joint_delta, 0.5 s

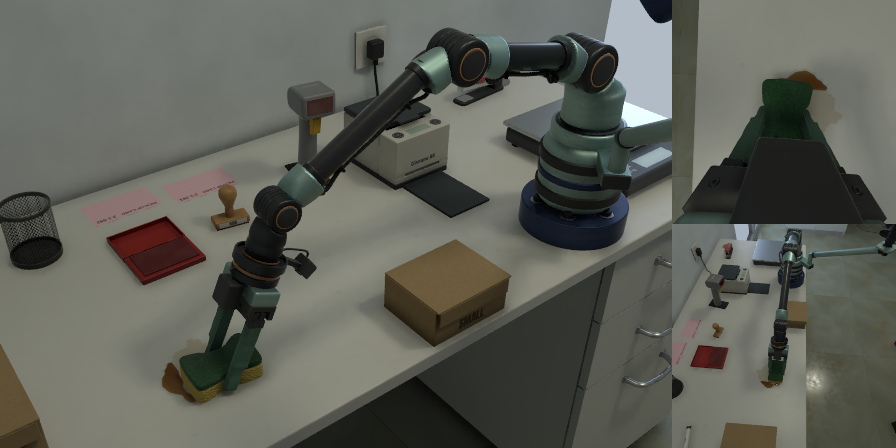R joints -42 70 50 35 -1, 491 444 17, 31 28 -91, 68 -73 1, 48. Camera 221 1130 721, 14 -82 -55, -99 -16 -1

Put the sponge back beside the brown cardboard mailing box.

R546507491502502498
